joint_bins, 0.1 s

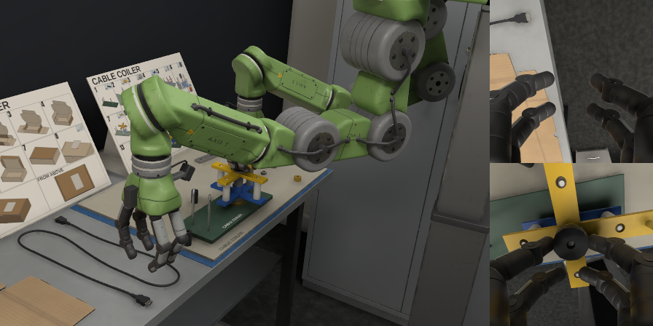R joints -34 -23 78 59 118 151 -101, 400 22 135, 0 0 -100, -29 -96 0, 30, tips 18 -23 146, 18 23 146, -18 15 144, -18 -14 144. L joints 55 -7 87 35 117 152 44, 336 565 203, 1 0 -100, -96 28 -1, 35, tips 18 25 147, 18 -25 147, -18 -25 147, -18 25 147. Torso joints 756. Base. Camera -96 1259 737, 34 -85 -41, -91 -40 7

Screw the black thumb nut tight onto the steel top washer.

128 132 127 124 130 126 173 30 128 129 128 128 127 128 128 126 128 128 129 128 128 128 128 128 128 128 128 71 128 128 128 128 128 128 128 128 128 128 128 128 128 128 128 128
